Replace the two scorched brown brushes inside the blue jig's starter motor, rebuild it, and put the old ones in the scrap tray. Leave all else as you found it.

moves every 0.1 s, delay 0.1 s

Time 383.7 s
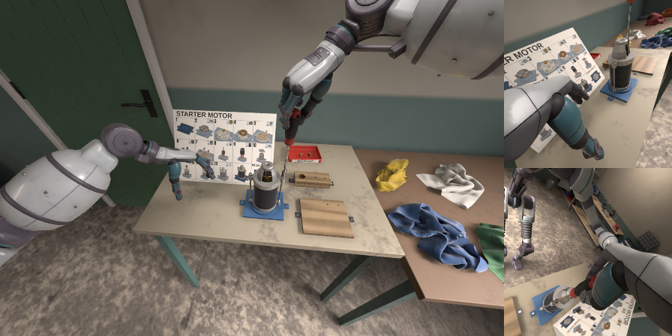C544 R524556358486598513413494452012t522536653i523581654m509556579e634516294 L449619361523595480435500424111t521508653i534377655m509376654e350599268

Re500500500
hold
hold
R499500501
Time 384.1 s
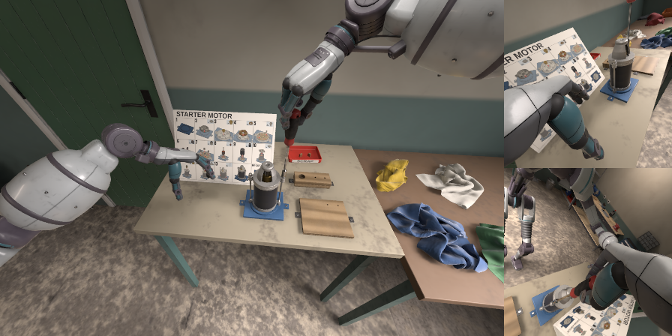C544 R524557358486598513413494452012t522536653i523581654m509556579e634515294 L449619361523595480434500424111t521508653i534377655m509376654e350599268

R497494501
R497494501
hold
hold
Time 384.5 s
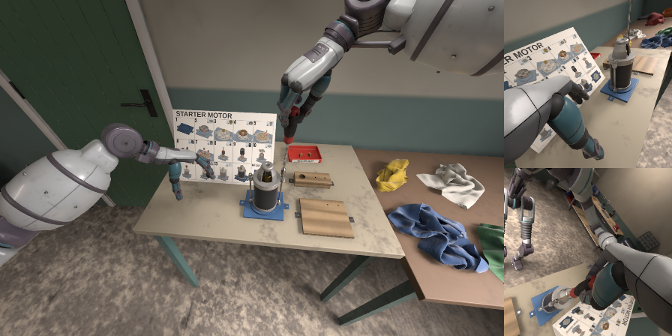C544 R523555358487598512413494451012t523536653i523581654m509556579e633515294 L449619361523595480435500424111t521508653i534377655m509376654e350599267

hold
R500499500
hold
hold
hold
